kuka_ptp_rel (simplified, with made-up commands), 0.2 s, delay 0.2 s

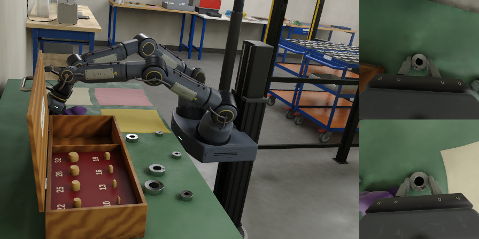R joints -26 67 -26 45 -7 49 24, 742 -60 16, 47 -4 -88, -9 -100 0, 49. L joints -10 67 0 37 -32 55 27, 772 136 16, 46 6 -88, 14 -99 1, 41. Torso joints 424. Base. Camera 716 1508 616, -32 -88 -37, -95 29 12

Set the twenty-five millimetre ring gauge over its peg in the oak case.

R: PTP_REL {A1 -0.24, A2 -1.01, A3 0.13, A4 -1.92, A5 -0.03, A6 2.90, A7 -0.48}
R: GRIP(40.0)
L: PTP_REL {A1 -0.67, A2 -0.61, A3 0.33, A4 -3.13, A5 0.59, A6 3.62, A7 -1.44}
L: GRIP(30.8)
